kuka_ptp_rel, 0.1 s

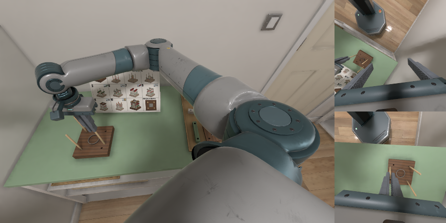R joints 81 25 -83 106 83 -95 126, 559 -63 985, -1 -1 -100, 71 70 -1, 6. L joints 101 47 -70 102 -76 115 -121, 562 292 1240, 0 0 -100, 0 100 0, 128. Torso joints 765. Base. Head -46 50. Camera 110 -53 1485, 44 -46 -77, -72 -70 0

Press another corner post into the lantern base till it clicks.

R: PTP_REL {A1 -0.20, A2 -0.28, A3 -0.15, A4 -0.20, A5 -0.35, A6 0.14, A7 0.07}
R: GRIP(0.4)
